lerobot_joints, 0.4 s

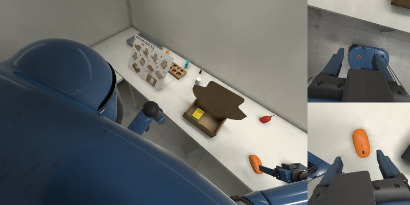R joints 33 16 93 16 -104 -69, 501 -420 112, 21 18 -96, 64 -77 0, 83. L joints -1 -27 142 0 -100 0, 312 214 139, 26 0 -97, 0 -100 0, 69. Torso joints 732. Base. Camera 80 44 841, 37 33 -87, 66 -75 0
{"right_j1.pos": 33.1, "right_j2.pos": 16.0, "right_j3.pos": 93.1, "right_j4.pos": 15.9, "right_j5.pos": -104.0, "right_j6.pos": -68.6, "right_grip.pos": 88, "left_j1.pos": -0.6, "left_j2.pos": -26.8, "left_j3.pos": 141.5, "left_j4.pos": -0.1, "left_j5.pos": -99.6, "left_j6.pos": 0.5, "left_grip.pos": 73, "t1.pos": 732.0, "forward.pos": 0.0, "left.pos": 0.0, "turn_left.pos": 0.0}

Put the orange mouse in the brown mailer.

{"right_j1.pos": 35.3, "right_j2.pos": 17.1, "right_j3.pos": 90.5, "right_j4.pos": 16.3, "right_j5.pos": -103.4, "right_j6.pos": -72.4, "right_grip.pos": 92, "left_j1.pos": -0.6, "left_j2.pos": -26.8, "left_j3.pos": 141.5, "left_j4.pos": -0.1, "left_j5.pos": -99.6, "left_j6.pos": 0.5, "left_grip.pos": 73, "t1.pos": 732.0, "forward.pos": 0.0, "left.pos": -0.1, "turn_left.pos": 0.0}
